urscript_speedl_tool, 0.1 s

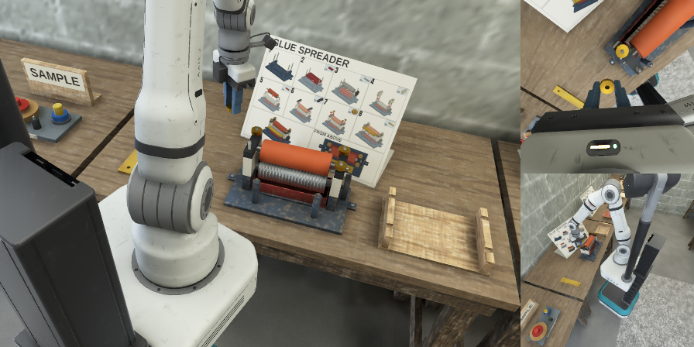R -33 572 870, -1 100 1, 54 2 -84, 25. Base. Camera 794, 4 67 74, 100 -6 0

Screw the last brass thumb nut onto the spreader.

speedl(in_tool([-0.018, 0.182, -0.008, 0.00, 0.02, -0.60]), a=5)
rq_move(218)
set_base([0.000, 0.000, 0.00])
